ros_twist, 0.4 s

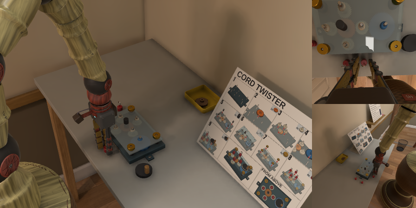R 385 216 24, 1 1 -100, 5 -100 -1, 32. Base. Camera 42 -740 1034, 38 67 -64, 87 -50 -1

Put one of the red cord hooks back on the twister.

twist: {linear: {x: 0.001, y: 0.000, z: 0.000}, angular: {x: 0.00, y: 0.00, z: 0.00}}
gripper: {position: 0.000}
cmd_vel: {linear: {x: 0.000, y: 0.000}, angular: {z: 0.000}}
